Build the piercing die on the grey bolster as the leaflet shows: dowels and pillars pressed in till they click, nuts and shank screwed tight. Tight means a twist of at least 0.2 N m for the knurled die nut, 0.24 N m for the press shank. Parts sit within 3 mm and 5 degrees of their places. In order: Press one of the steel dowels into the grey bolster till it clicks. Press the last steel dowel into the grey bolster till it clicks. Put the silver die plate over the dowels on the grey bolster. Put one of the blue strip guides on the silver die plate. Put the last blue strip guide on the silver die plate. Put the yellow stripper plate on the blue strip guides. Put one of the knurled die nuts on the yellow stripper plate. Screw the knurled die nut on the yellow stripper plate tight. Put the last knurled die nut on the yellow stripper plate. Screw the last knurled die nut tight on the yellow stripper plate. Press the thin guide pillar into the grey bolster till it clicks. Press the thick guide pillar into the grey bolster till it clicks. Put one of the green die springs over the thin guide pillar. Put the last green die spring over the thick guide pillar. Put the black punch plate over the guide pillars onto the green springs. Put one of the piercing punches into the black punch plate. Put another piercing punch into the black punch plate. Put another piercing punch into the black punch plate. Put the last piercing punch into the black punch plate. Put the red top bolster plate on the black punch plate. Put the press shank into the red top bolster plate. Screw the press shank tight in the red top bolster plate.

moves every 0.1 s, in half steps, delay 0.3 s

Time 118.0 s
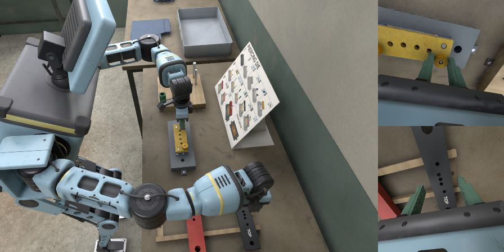C548 R545719346500600500599500510066e471663326 L488716443500600499493501600033e453662513

L501446504500498500500
L506422526500482500500
L512416561500458500500
L519432594500434500500e465464558
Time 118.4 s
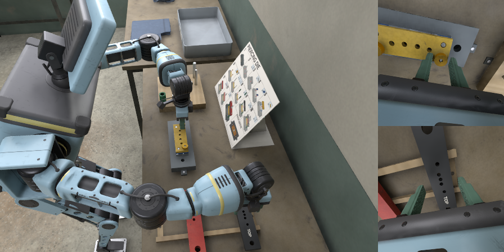C548 R545719346500600500599500510066e471663326 L488713444500600499493501600033e453661513

L524458616500418500500e458472565
L526480624501410502500
L526486624500404500500
L525490623500402500500
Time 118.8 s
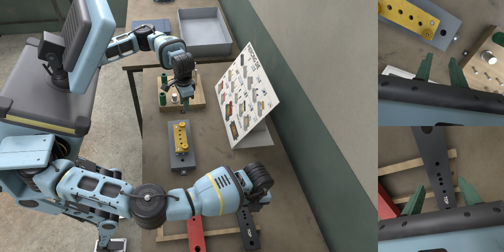C548 R545719346500600500599500510066e471663326 L491697458501600499458501591033e449653520

L525488623500400500500e462496542
L525488623501402502500e466492534
L525488626501406502500e471490527
L525488620502416499500
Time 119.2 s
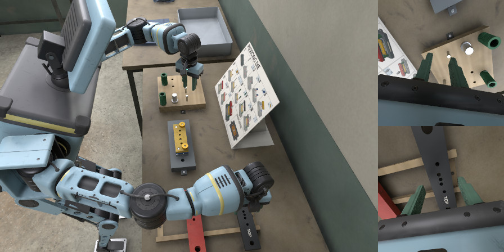C548 R545719346500600500599500510066e471663326 L497694485501600499409501541033e439652533

L523496611502430499500
L518506590500450500500
L513522562500470500500
L507524536503484500500
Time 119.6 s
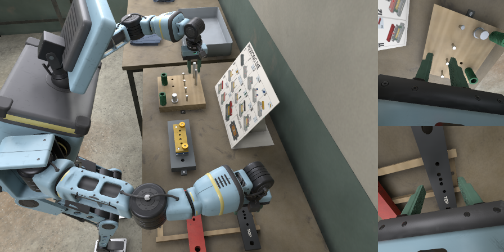C548 R545719346500600500599500510066e471663326 L503692511501600499403501476033e432651540

L503514513
hold
hold
hold
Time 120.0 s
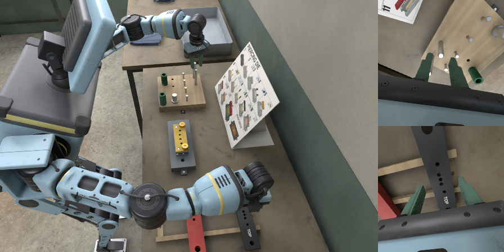C548 R545719346500600500599500510066e471663326 L505695523501600500410501456033e431653541

L500518500500500500495
L497534500
L497544500
L500544500e495510504
